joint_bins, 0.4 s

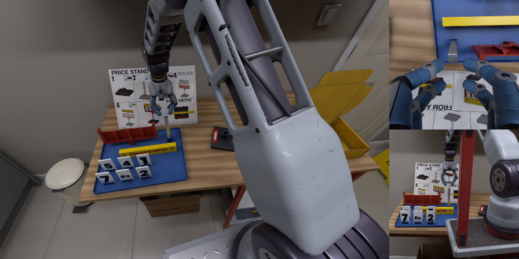R joints -11 46 90 0 45 -72, 817 123 993, 0 0 -100, 11 99 0, 26, tips 18 -21 147, 18 21 147, -18 21 147, -18 -21 147. Torso joints 534. Base. Head -17 47. Camera 213 167 1505, 65 -19 -73, -29 -96 0

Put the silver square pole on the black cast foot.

128 132 129 128 124 128 53 128 128 128 128 128 128 128 128 128 128 128 128 128 128 128 128 128 128
